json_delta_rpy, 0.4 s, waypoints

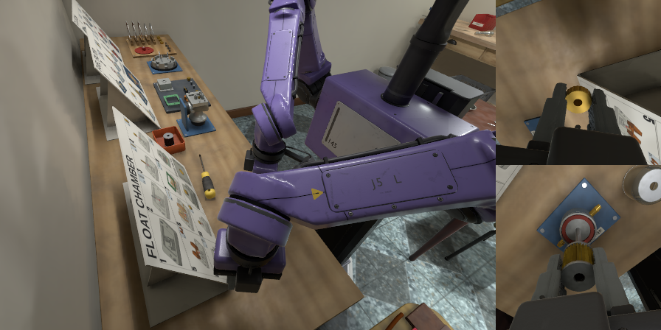R 401 -23 139, 0 0 -100, -62 -78 0, 32. L 550 152 174, 0 0 -100, 85 -53 0, 26. Base. Camera 658 273 603, -41 -58 -70, -86 50 9

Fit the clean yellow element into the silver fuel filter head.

{"right": {"position": {"x": -0.5, "y": -0.5, "z": -16.9}, "grip": 0.29}, "left": {"position": {"x": -0.1, "y": -0.1, "z": 0.2}, "grip": 0.21}}
